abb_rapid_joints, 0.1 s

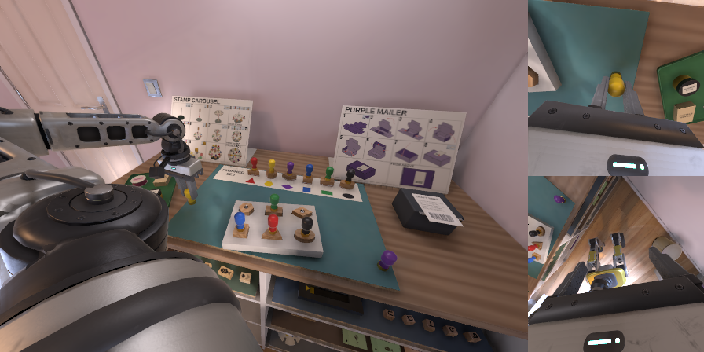R joints 155 40 -109 103 -37 104 -119, 301 -160 394, 0 0 -100, 0 -100 0, 110. L joints 71 123 -83 116 -85 77 20, 188 536 82, 0 0 -100, -46 89 0, 25. Torso joints 409. Base. Head 50 35. Camera 97 68 440, 53 63 -57, 76 -64 0
T_ROB_R: MoveAbsJ [154.8,39.5,-109.1,103.1,-37.5,103.7,-118.5], vmax, fine, tool0;
T_ROB_R: g_MoveTo 110.0;
T_ROB_L: MoveAbsJ [71.1,123.4,-83.3,116.3,-84.7,77.1,20.3], vmax, fine, tool0;
T_ROB_L: g_MoveTo 25.1;
Set_torso [409.4];
Set_base [0.0,0.0,0.0];
Set_head [49.9,35.0];

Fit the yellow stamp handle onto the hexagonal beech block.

T_ROB_R: MoveAbsJ [154.8,39.4,-109.1,103.0,-37.4,103.7,-118.5], vmax, fine, tool0;
T_ROB_L: MoveAbsJ [70.4,121.3,-75.9,119.1,-82.6,82.6,50.9], vmax, fine, tool0;
T_ROB_L: g_MoveTo 0.3;
Set_base [0.1,0.1,0.0];
